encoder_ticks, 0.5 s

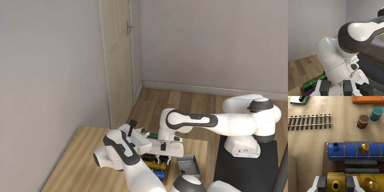R joints -59 -66 92 133 120 90 68, 427 94 65, -9 75 -65, 99 10 -1, 26. L joints 117 -56 -94 116 35 76 -108, 523 111 261, -53 -85 1, -85 53 0, 20. Camera 169 1212 1248, 25 -79 -56, -96 -30 -2
1378,1295,3094,3561,3416,3070,2819,26,3377,1410,976,3373,2445,2912,814,20

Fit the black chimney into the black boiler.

1381,1311,3015,3617,3348,3133,2790,26,3377,1410,976,3373,2445,2912,814,20
